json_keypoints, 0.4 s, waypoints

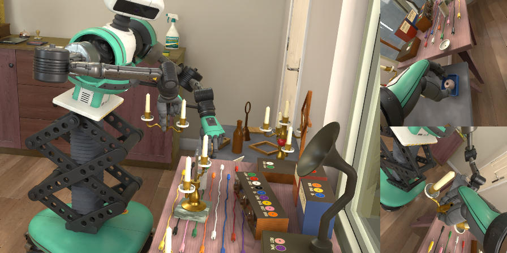R 351 -268 200, 2 3 -100, -21 98 3, 17, tips 15 30 124, 24 61 126, 6 62 126, -10 43 55, -22 42 51. L 476 -89 47, 1 0 -100, -53 85 -1, 32, tips 15 -22 124, 24 -69 125, 6 -70 125, -10 -43 56, -22 -42 51. Base. Camera 695 -1703 703, -17 93 -32, 98 20 6
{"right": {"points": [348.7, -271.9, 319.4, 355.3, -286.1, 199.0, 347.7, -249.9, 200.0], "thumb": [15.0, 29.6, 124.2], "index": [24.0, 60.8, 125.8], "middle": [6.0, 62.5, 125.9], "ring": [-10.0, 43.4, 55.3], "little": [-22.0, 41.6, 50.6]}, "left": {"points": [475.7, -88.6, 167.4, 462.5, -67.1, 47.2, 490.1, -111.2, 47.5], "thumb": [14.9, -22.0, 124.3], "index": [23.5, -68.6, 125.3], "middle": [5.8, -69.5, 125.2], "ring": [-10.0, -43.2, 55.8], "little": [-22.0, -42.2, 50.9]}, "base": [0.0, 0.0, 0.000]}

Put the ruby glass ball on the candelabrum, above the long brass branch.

{"right": {"points": [348.4, -275.5, 320.2, 353.4, -278.0, 199.8, 348.9, -256.7, 201.2], "thumb": [16.5, 42.3, 120.5], "index": [22.5, 53.5, 123.7], "middle": [6.1, 55.8, 123.1], "ring": [-10.1, 43.6, 55.2], "little": [-21.4, 41.6, 51.4]}, "left": {"points": [501.7, -50.1, 275.7, 484.5, -33.1, 155.3, 516.3, -74.9, 156.3], "thumb": [15.0, -22.7, 124.3], "index": [23.5, -69.7, 125.3], "middle": [5.8, -70.3, 125.2], "ring": [-9.9, -41.0, 64.5], "little": [-21.8, -40.1, 56.8]}, "base": [0.0, -0.1, 0.000]}
